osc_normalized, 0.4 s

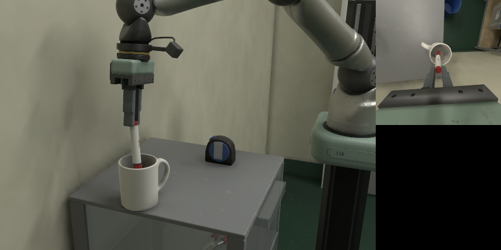R 587 -414 173, 18 1 -98, 98 9 18, 16. Camera 1324 9 456, -87 -36 -33, -38 93 0

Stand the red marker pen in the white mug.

[0.002, -0.001, -0.162, 0.000, 0.000, 0.000, 0.79]
